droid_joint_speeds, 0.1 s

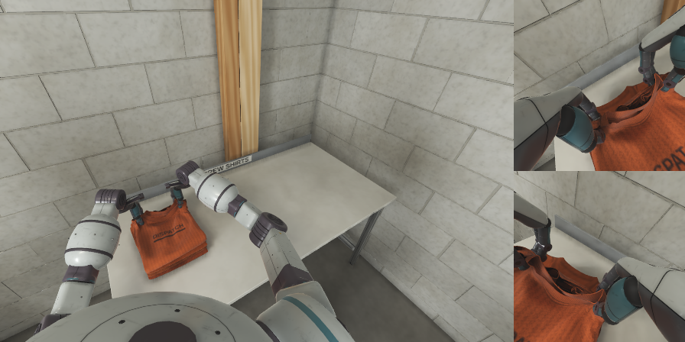R joints 86 25 -46 63 50 -74 22, 949 -180 117, -18 12 -98, 98 10 -17, 3, tips 22 49 152, 30 74 154, 6 73 153. L joints 84 10 -42 62 38 -79 28, 937 9 115, -20 -12 -97, -98 12 18, 0, tips 22 -52 152, 30 -72 154, 6 -71 153. Torso joints 467. Base. Camera 26 -32 1004, 66 -44 -61, -55 -84 2

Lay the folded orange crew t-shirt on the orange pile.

[0.06, -0.09, -0.01, -0.24, 0.03, -0.01, -0.09, 1.00, 0.000, 0.000, 0.000, 0.000, 0.000, 0.000, 0.000, 0.000, 0.000, 0.06, -0.09, 0.03, -0.28, 0.08, 0.04, -0.11, 1.00, 0.000, 0.000, 0.000, 0.000, 0.000, 0.000, 0.000, 0.000, 0.000, 0.000, 0.000, 0.000, 0.00]
